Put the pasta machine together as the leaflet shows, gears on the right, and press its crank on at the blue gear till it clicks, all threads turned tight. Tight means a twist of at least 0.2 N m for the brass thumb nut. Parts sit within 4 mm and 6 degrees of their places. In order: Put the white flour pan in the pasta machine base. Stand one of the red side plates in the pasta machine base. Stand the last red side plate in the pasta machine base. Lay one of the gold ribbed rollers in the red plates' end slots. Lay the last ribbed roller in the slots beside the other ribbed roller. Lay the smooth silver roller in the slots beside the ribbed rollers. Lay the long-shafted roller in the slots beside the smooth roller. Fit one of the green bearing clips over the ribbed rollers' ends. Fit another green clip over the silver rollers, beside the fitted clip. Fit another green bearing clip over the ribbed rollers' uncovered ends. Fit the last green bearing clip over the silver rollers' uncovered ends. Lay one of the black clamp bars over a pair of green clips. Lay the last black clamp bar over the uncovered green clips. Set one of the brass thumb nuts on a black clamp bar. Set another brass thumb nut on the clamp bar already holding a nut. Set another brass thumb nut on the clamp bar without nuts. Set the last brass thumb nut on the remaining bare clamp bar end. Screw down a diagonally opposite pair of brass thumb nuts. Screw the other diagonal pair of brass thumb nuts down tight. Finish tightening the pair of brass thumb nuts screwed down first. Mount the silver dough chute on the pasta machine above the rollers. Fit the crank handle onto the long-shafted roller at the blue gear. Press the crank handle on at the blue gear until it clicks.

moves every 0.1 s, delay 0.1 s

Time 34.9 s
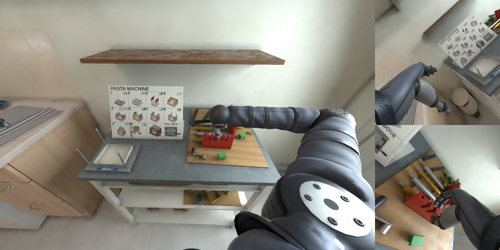C539 R536608366526597498507500600026t515527624i524568625m506567625r490540566l479539560e600555323 L342567321511593536473538412096t515512623i521394624m504394625r487393622l472396602e368565225 E467539

Rt500504500i500497500m500495500
R500500500t500504500i500497500m500495500
Rt500504500i500497500m500495500
Rt499500500i500497501m500501500
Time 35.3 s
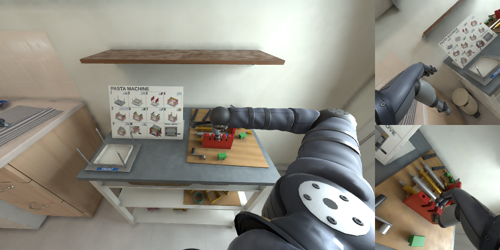C539 R536609367526597498507500600016t515532625i524565625m506561625r490540566l479539560e600555323 L342568321511593536473538412096t515512623i521394624m504394625r487393622l472396602e368565225 E467539

Ri500496500m500501499
Ri500495500
hold
Rt501509498i499498499m500497499r500500499
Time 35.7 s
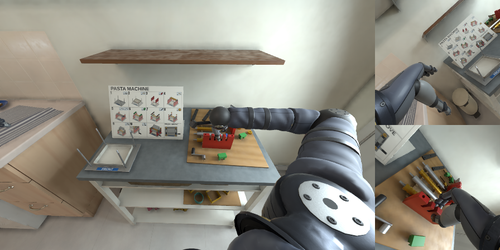C539 R536609367526597498507500600015t515532625i524561626m506562625r490540566l479539560e600555323 L342568321511593536473538412096t515512623i521394624m504394625r487393622l472396602e368565225 E467539

Rt502516495i499496498m500494498r500500497l500500497
Rt502519493i499493497m499492497
R500501500t501517494i499491497r500500497
Rt501516495r500500497l501501498
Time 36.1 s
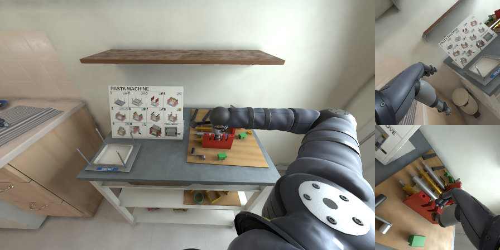C539 R536609367526597498507500600011t515535624i524561625m506561625r490540564l479539557e600555323 L342568321511593536473538412096t515512623i521394624m504394625r487393622l472396602e368565225 E467539

Rr500500497l501501498
Rm500492497r500500497l501501498
Rr500500497l500500498
hold
R500497500r500501497l500500498
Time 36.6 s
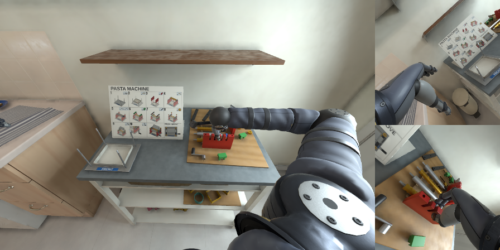C539 R536609367526597498507500600011t515535624i524561625m506561625r490540559l479540554e600555323 L342568321511593536473538412096t515512623i521394624m504394625r487393622l472396602e368565225 E467539

R500491500
R495483500500499500500
R488479499499497499500r500501499l500501499
R476477498498494498500
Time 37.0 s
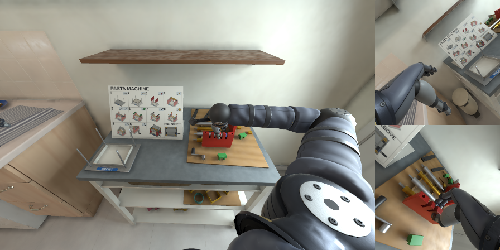C539 R534604366526597498506500600011t515535624i524561625m506561625r490541557l479540552e600554323 L342567321511593536473538412096t515512623i521394624m504394625r487393622l472396602e368565225 E467539

R462477498496490498500
R450477498496486498500t502516494r499502499
R442478497496483498500e456492530 Le500500500
R438479496497482499500e455490527
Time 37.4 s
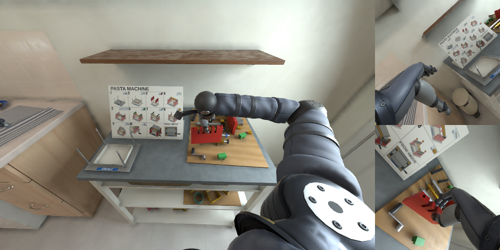C539 R517595365529596498489506599011t515535624i524561625m506561625r490543556l478541551e588553333 L342568321511593536473538412096t515512623i521394624m504394625r487393622l472396602e368565225 E467539

R438479496498481501500e455490522
R438480495498480501500
R438480495499480501500
R438481494499481502500
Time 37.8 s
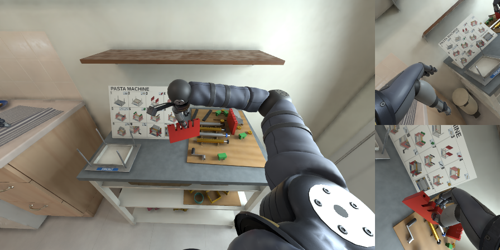C539 R490586364530595503461510592011t515535624i524561625m506561625r490543556l478541551e568549343 L342568321511593536473538412096t515512623i521394624m504394625r487393622l472396602e368565225 E467539

R438482493499482502500
R438483493499482501500e452489505
R438483492500482501500e452489502
R437484491500482501500e450489498
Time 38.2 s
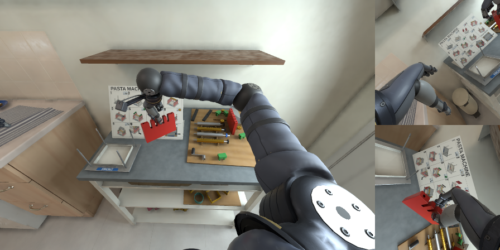C539 R462579361527596509437511577011t515535624i524561625m506561625r490543556l478541551e546546347 L342568321511593536473538411096t515512623i521394624m504394625r487393622l472396602e368565225 E467539

R437486491499482502500
R438487492499482502500
R438488492499481503500
R437492492499481504500
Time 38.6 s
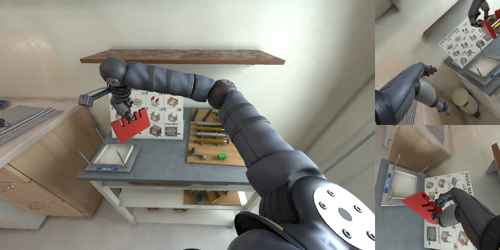C539 R434573358522596514418511557011t515535624i524561625m506561625r490543556l478541551e525542345 L342568321511593536473538412096t515512623i521394624m504394625r487393622l472396602e368565225 E467539

R437496492500480504500
R437501493501479504500e455501480
R438505493503479504500
R445506495504481505500
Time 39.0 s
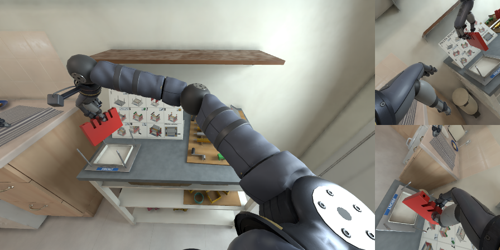C539 R406572355513597519405507529011t515535624i524561625m506561625r490543556l478541551e503542338 L342568321511593536473538411096t515512623i521394624m504394625r487393622l472396602e368565225 E467539

R454508496503484505500e465502476
R465507498503487504500e475497479
R476505499502491503500e482496483
R486502500501495503500e490497490
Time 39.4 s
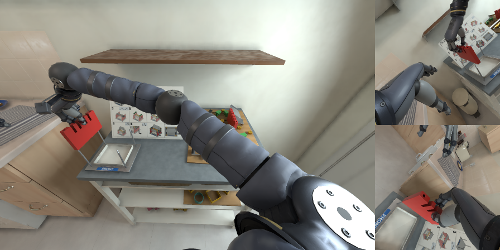C539 R387576353503597525400502507011t515535624i524561625m506561625r490543556l478541551e488543327 L342568321511593536473538412096t515512623i521394624m504394625r487393622l472396602e369565225 E467539

Rt501515495i498491497m500491496
hold
R501499501
hold
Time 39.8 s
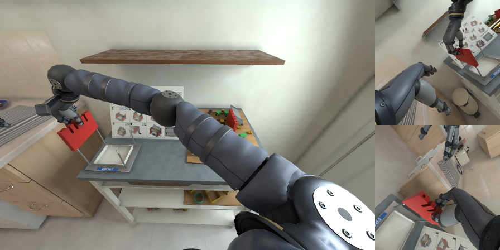C539 R385576353501597525400500504011t515534624i524560625m507560625r490543556l478541551e484542324 L342568321511593536473538412096t515512623i521394624m504394625r487393622l472396602e368565225 E467539

hold
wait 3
R501498500
hold
hold
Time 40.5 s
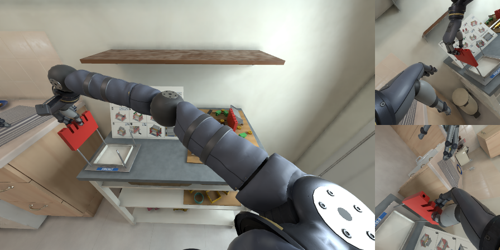C539 R385576353501597525400500504011t515534624i524560625m507560625r490543556l478541551e485542324 L342568321511593536473538412096t515512623i521394624m504394625r487393622l472396602e368565225 E467539

hold
R501501500501500500500
R501503500502499500500
R501506500
R501508500
